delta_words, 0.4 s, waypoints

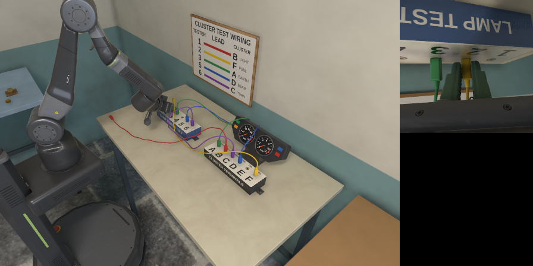R -152 696 1076, 40 61 69, -86 0 50, 13. Base. Camera 761, -1 62 78, 100 2 0

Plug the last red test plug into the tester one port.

R left 4 up 5 near 6 tipleft 1 open 14 B500500500
